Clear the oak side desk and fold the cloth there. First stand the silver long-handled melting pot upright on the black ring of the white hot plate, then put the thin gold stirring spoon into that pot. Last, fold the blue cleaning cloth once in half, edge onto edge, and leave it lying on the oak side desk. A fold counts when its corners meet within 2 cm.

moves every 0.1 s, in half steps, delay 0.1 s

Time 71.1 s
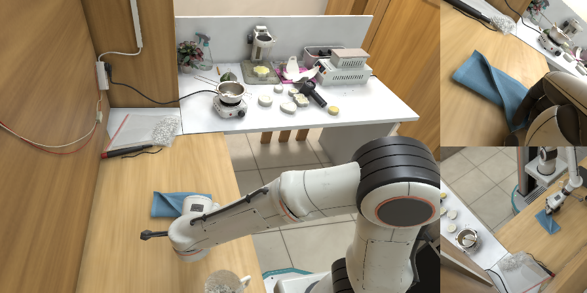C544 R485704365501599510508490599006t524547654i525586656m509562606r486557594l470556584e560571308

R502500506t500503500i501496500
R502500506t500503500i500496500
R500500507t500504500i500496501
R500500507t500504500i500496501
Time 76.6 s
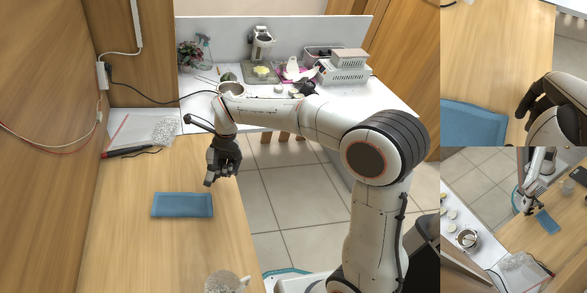C544 R499682393482581444522558578029t524532655i524602656m509561605r486557594l470556583e565573326

R498440452537482493500
R495452452535482494500
R495458452535482494500
R498464452536482492500
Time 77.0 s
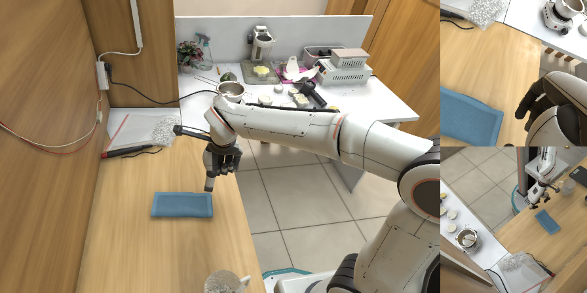C544 R499670384492594468512533594028t524532655i524601656m509561605r486557594l469556584e577568308

R497466451536482492500
R497470458531484495500
R498476467524488495500
R500484476517492496500
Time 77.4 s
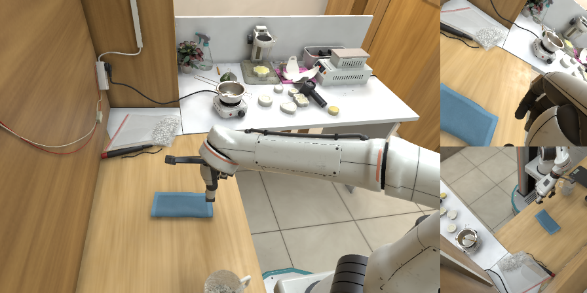C544 R499663376499600494501506600028t524532655i524601656m509561605r486557594l469556584e590568298

R498492484509494499500
R498496494503498500500
R500498500
hold
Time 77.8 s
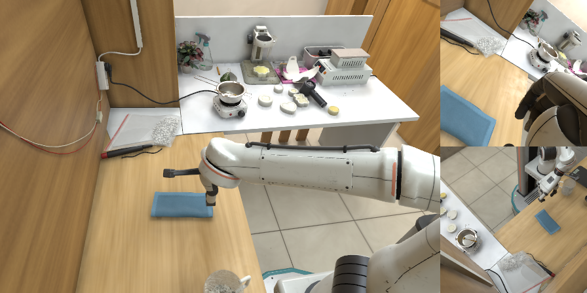C544 R498661373500600501498499600028t524532655i524601656m509561605r486557594l469556584e594569297

hold
hold
hold
hold
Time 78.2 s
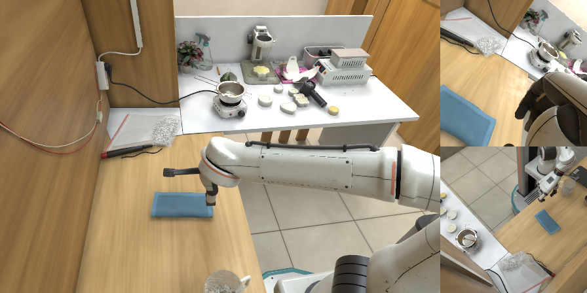C544 R498661373500600500498500600028t524532655i524601656m509561605r486557594l469556584e594569297

hold
hold
hold
hold
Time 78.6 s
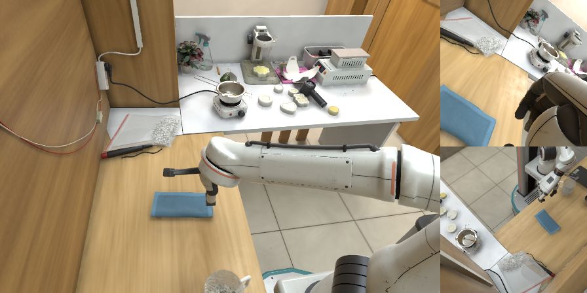C544 R498661373500600500498500600028t524532655i524601656m509561605r486557594l469556584e594569297

done
